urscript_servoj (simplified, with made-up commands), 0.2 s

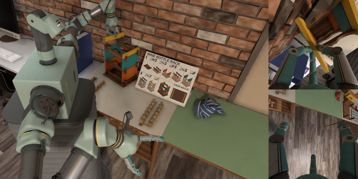R joints 54 82 -26 141 112 -91 137, 407 -306 397, 61 26 -75, 56 -81 18, 142, tips 0 -82 147, 71 41 147, -71 41 147. L joints 109 101 -81 86 -152 138 -119, 268 704 363, 13 10 -99, 65 -76 1, 6, tips 0 17 145, 7 -5 142, -5 -5 142. Torso joints 497. Base. Camera 323 -710 1020, 7 76 -64, 100 -4 6
right: servoj([0.9389, 1.4284, -0.4589, 2.4625, 1.9587, -1.5959, 2.3860])
right: rq_move(0)
right: set_thumb([0.000, -0.082, 0.147])
right: set_index([0.071, 0.041, 0.147])
right: set_middle([-0.071, 0.041, 0.147])
left: servoj([1.9003, 1.7556, -1.4189, 1.5020, -2.6500, 2.4054, -2.0808])
left: rq_move(245)
left: set_thumb([0.000, 0.017, 0.145])
left: set_index([0.007, -0.005, 0.142])
left: set_middle([-0.005, -0.005, 0.142])
set_torso([0.497])
set_base([0.000, 0.000, 0.0000])

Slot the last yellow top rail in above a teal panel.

right: servoj([0.9322, 1.4238, -0.4446, 2.4595, 1.9663, -1.6067, 2.3886])
left: servoj([1.8023, 1.7894, -1.4249, 1.4132, -2.5272, 2.1996, -1.9684])
left: rq_move(240)
left: set_thumb([-0.001, -0.008, 0.129])
left: set_index([0.005, 0.012, 0.136])
left: set_middle([0.001, 0.013, 0.133])
set_torso([0.496])
set_base([0.000, 0.000, -0.0002])
